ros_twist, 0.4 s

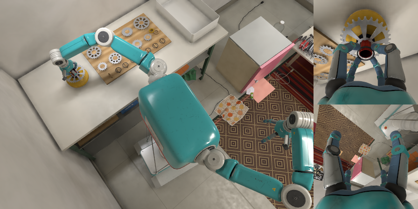R 375 -305 283, 0 0 -100, 0 100 0, 126, tips 0 -73 123, 72 0 123, 0 72 123, -72 0 123. L -367 639 109, 8 17 -98, -95 -30 -13, 38, tips 0 26 123, 26 0 123, 0 -26 123, -25 0 123. Base. Camera -237 -268 1332, 17 33 -93, 87 -49 -1

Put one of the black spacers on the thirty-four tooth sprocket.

right_twist: {linear: {x: 0.000, y: 0.000, z: 0.000}, angular: {x: 0.00, y: 0.00, z: 0.00}}
right_gripper: {position: 0.126}
right_thumb: {thumb_x: 0.000, thumb_y: 0.000, thumb_z: 0.000}
right_index: {index_x: 0.000, index_y: 0.000, index_z: 0.000}
right_middle: {middle_x: 0.000, middle_y: 0.000, middle_z: 0.000}
right_ring: {ring_x: 0.000, ring_y: 0.000, ring_z: 0.000}
left_twist: {linear: {x: 0.005, y: 0.011, z: -0.007}, angular: {x: 0.01, y: -0.01, z: 0.00}}
left_gripper: {position: 0.023}
left_thumb: {thumb_x: 0.000, thumb_y: 0.000, thumb_z: 0.000}
left_index: {index_x: 0.000, index_y: 0.000, index_z: 0.000}
left_middle: {middle_x: 0.000, middle_y: 0.000, middle_z: 0.000}
left_ring: {ring_x: 0.000, ring_y: 0.000, ring_z: 0.000}
cmd_vel: {linear: {x: 0.000, y: 0.000}, angular: {z: 0.000}}
